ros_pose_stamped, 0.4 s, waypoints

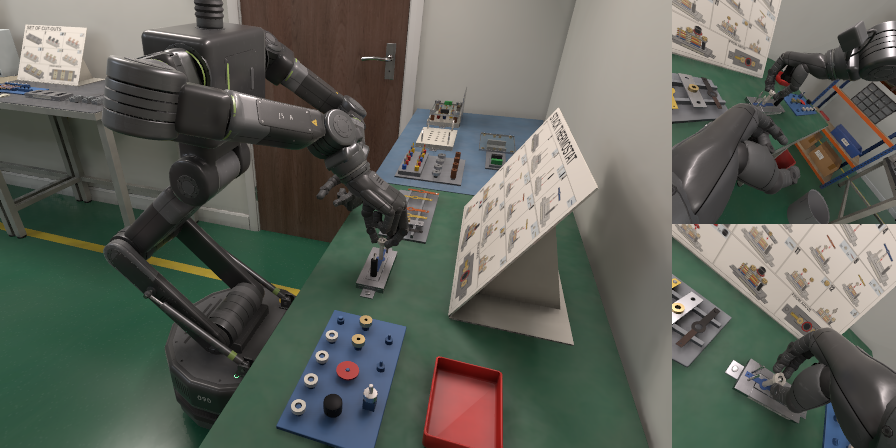R 512 -271 62, 1 -5 -100, 100 -2 1, 12, tips 15 32 124, 24 59 125, 6 59 126, -10 41 59, -22 40 53. L 367 -153 69, -42 -88 -21, -90 43 0, 19, tips 15 -23 125, 15 -71 125, 6 -44 74, -10 -40 66, -21 -39 60. Base. Camera 628 -962 491, -25 83 -50, 95 30 1
right_pose: {position: {x: 0.5116, y: -0.2706, z: 0.0622}, orientation: {x: 0.713, y: 0.701, z: -0.014, w: 0.021}}
right_gripper: {position: 0.0121}
right_thumb: {thumb_x: 0.0153, thumb_y: 0.0318, thumb_z: 0.1243}
right_index: {index_x: 0.0238, index_y: 0.0586, index_z: 0.1252}
right_middle: {middle_x: 0.0061, middle_y: 0.0591, middle_z: 0.1259}
right_ring: {ring_x: -0.0097, ring_y: 0.0414, ring_z: 0.0592}
right_little: {little_x: -0.0216, little_y: 0.0403, little_z: 0.0533}
left_pose: {position: {x: 0.3672, y: -0.1532, z: 0.0695}, orientation: {x: 0.414, y: -0.658, z: 0.334, w: 0.533}}
left_gripper: {position: 0.0194}
left_thumb: {thumb_x: 0.0147, thumb_y: -0.0229, thumb_z: 0.1247}
left_index: {index_x: 0.0151, index_y: -0.0707, index_z: 0.1253}
left_middle: {middle_x: 0.0065, middle_y: -0.0438, middle_z: 0.0744}
left_ring: {ring_x: -0.0097, ring_y: -0.0402, ring_z: 0.0663}
left_little: {little_x: -0.0215, little_y: -0.0392, little_z: 0.0601}
base: {forward: 0.0000, left: 0.0000, turn_left: 0.000}

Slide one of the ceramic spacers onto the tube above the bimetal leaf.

right_pose: {position: {x: 0.5110, y: -0.2687, z: 0.0602}, orientation: {x: 0.712, y: 0.700, z: -0.036, w: 0.046}}
right_gripper: {position: 0.0000}
right_thumb: {thumb_x: 0.0152, thumb_y: 0.0367, thumb_z: 0.1234}
right_index: {index_x: 0.0236, index_y: 0.0571, index_z: 0.1253}
right_middle: {middle_x: 0.0057, middle_y: 0.0547, middle_z: 0.1236}
right_ring: {ring_x: -0.0098, ring_y: 0.0415, ring_z: 0.0590}
right_little: {little_x: -0.0214, little_y: 0.0404, little_z: 0.0532}
left_pose: {position: {x: 0.3675, y: -0.1531, z: 0.0695}, orientation: {x: 0.415, y: -0.657, z: 0.334, w: 0.534}}
left_gripper: {position: 0.0198}
left_thumb: {thumb_x: 0.0145, thumb_y: -0.0229, thumb_z: 0.1247}
left_index: {index_x: 0.0144, index_y: -0.0709, index_z: 0.1254}
left_middle: {middle_x: 0.0064, middle_y: -0.0438, middle_z: 0.0751}
left_ring: {ring_x: -0.0097, ring_y: -0.0409, ring_z: 0.0659}
left_little: {little_x: -0.0213, little_y: -0.0392, little_z: 0.0604}
base: {forward: -0.0005, left: 0.0005, turn_left: 0.000}
